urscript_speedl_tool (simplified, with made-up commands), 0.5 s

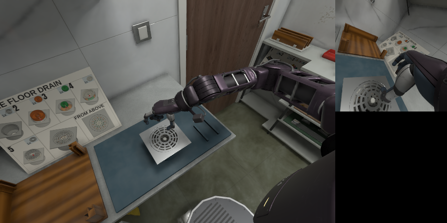R -71 431 292, -34 93 -16, -94 -32 13, 42, tips 13 2 98, 12 76 99, 5 37 62, -8 34 55, -18 33 50. Base. Camera 1512, -7 77 63, 100 9 0

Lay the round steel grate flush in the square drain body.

halt
